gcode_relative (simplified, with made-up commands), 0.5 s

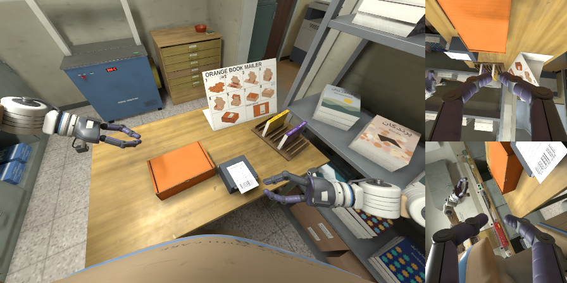R 248 -160 1056, 21 94 -27, -39 -18 -91, 22, tips 0 -19 146, 0 19 147. L 398 253 1092, 26 -72 -65, 89 44 -13, 10, tips 0 13 146, 0 -13 147. Base. Head 0 52. Camera 90 0 1467, 62 0 -79, 0 -100 0

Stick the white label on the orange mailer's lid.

T1 G91 G1 X1.5 Y-1.8 Z-30.2 A0.0 B0.1 C0.5 S22.1
T2 G91 G1 X-0.3 Y0.3 Z0.1 A0.0 B0.0 C0.0 S10.3
M100 (base) 0.1 0.0 0.1
